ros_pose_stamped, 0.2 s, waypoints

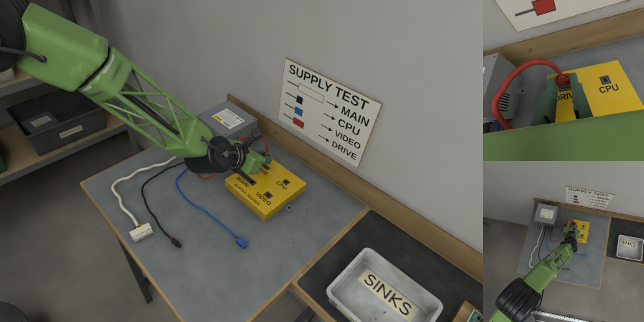R 1135 55 77, 77 35 -54, 43 -90 3, 23. Base. Camera 851 -579 727, 22 68 -69, 96 -29 2
pose: {position: {x: 1.1353, y: 0.0547, z: 0.0769}, orientation: {x: -0.855, y: -0.199, z: -0.471, w: 0.092}}
gripper: {position: 0.0227}
base: {forward: 0.0000, left: 0.0000, turn_left: 0.000}

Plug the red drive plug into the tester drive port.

pose: {position: {x: 1.1380, y: 0.0577, z: 0.0659}, orientation: {x: -0.856, y: -0.191, z: -0.469, w: 0.105}}
gripper: {position: 0.0000}
